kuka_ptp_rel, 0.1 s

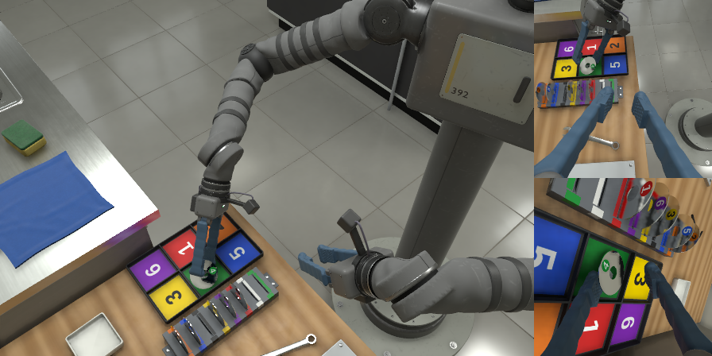R joints 14 58 -20 104 -145 63 -97, 595 -399 49, 64 17 -75, 73 18 66, 58. L joints 76 7 -65 64 -101 94 -100, 563 -148 241, -26 -69 -68, -86 49 -17, 26. Camera 988 22 1020, -54 -34 -77, -51 86 -2

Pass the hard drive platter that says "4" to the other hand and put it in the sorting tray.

R: PTP_REL {A1 -0.76, A2 0.81, A3 0.61, A4 1.06, A5 0.23, A6 0.11, A7 0.53}
